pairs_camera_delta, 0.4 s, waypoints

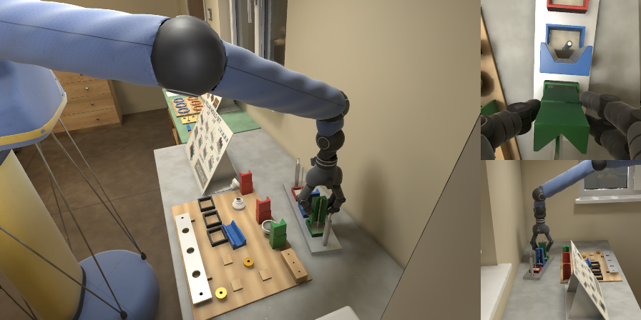R 260 162 886, 4 84 54, 99 -10 9, 43, tips 0 -33 176, 15 32 178, -15 32 177. Base. Camera 1471, -4 -84 -54

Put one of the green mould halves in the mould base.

position x=+0 y=+8 z=+5 rotation rx=+1.2 ry=-0.1 rz=+0.0 grip=-15 thumb thumb_x=+0 thumb_y=+13 thumb_z=-3 index index_x=+0 index_y=-10 index_z=-2 middle middle_x=+0 middle_y=-10 middle_z=-2 | base forward=+0 left=+0 turn_left=+0.0
